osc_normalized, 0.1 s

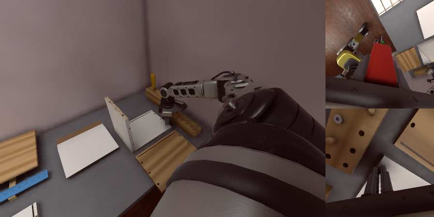R 381 -534 794, 0 0 -100, -51 86 0, 6. L 325 54 1237, -14 -8 -99, 51 -86 0, 42. Base. Head -55 40. Camera 87 -68 1349, 44 -63 -64, -82 -57 0

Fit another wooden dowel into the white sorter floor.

[0.000, 0.000, 0.000, 0.000, 0.000, 0.000, 1.00, 0.000, 0.000, 0.000, 0.000, 0.000, 0.000, 0.42, 0.000, 0.000, 0.000, 0.000, 0.000]
